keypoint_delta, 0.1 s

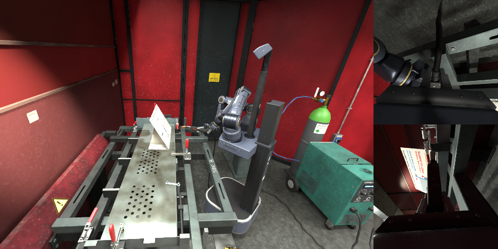R 158 767 1592, -91 -2 -41, -3 100 3, 29. L 268 771 1563, -46 86 23, -40 3 -92, 19. Base. Camera 836, 2 41 91, 100 -5 0

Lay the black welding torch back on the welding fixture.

R500499501501479499499523501 L500500500508499516492500481 B500500500
